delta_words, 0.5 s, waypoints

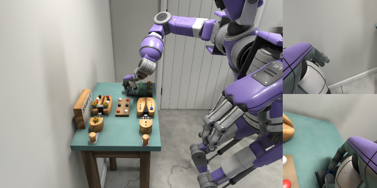R -66 560 930, -4 100 4, -70 -6 71, 2, tips 18 34 106, 19 58 108, 6 44 69, -10 40 61. L 172 241 266, 0 100 0, 99 0 17, 96, tips 15 12 123, 21 -106 124, 4 -106 125, -13 -107 122. Base. Camera 573, 0 52 85, 100 0 0

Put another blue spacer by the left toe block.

R right 26 up 28 near 83 ccw 1 close 2t500503498i501495498m500500496r500501496 L right 0 tipaway 0 B500500500
